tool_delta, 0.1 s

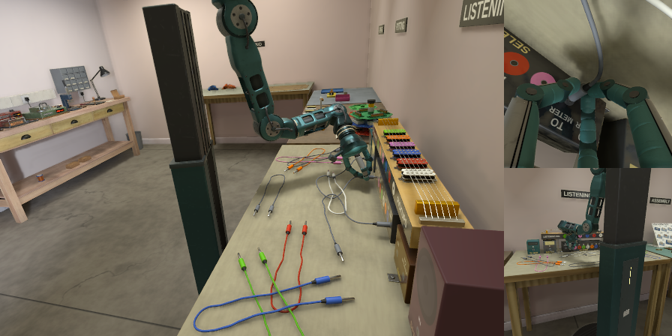R 361 461 960, 37 92 -15, 12 11 99, 7, tips 0 -19 152, 7 4 149, -7 4 151. Base. Camera 505, -4 38 92, 100 10 0

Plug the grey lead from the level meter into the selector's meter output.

R489500505500500500493t500520490i483490488m521488484 B500500500
